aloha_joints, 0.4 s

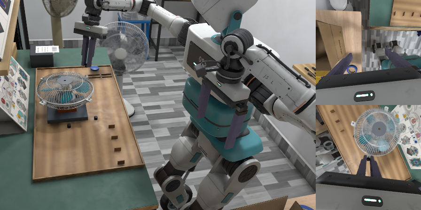R joints 111 80 -97 102 -76 86 157, 452 -391 184, 22 23 -95, 71 -70 -1, 14. L joints 137 67 -93 123 129 -112 64, 281 279 307, 0 0 -100, 0 -100 0, 128. Torso joints 335. Base. Camera 788 803 865, -42 -70 -58, -89 45 10
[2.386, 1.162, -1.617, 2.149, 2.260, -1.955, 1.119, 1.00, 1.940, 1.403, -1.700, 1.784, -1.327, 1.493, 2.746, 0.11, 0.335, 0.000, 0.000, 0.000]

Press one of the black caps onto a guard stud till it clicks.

[2.387, 1.162, -1.616, 2.147, 2.261, -1.956, 1.118, 1.00, 1.985, 1.401, -1.833, 1.814, -1.356, 1.388, 2.797, 0.00, 0.334, 0.000, 0.000, 0.000]
